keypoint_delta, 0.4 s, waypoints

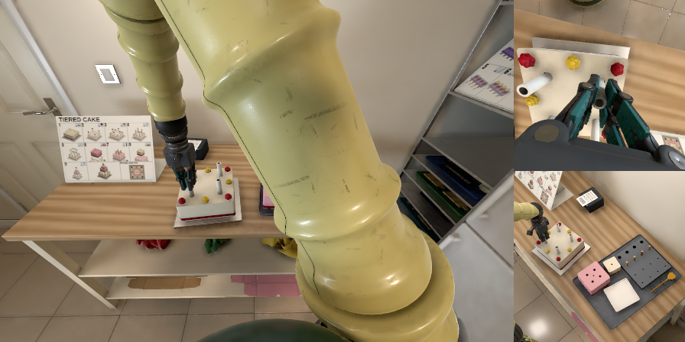R -239 458 515, 0 100 0, -100 0 7, 12. Base. Head -37 38. Camera 616, 0 62 78, 100 0 0

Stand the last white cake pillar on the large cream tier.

R501516499519501500479500502 B500500500 E501500
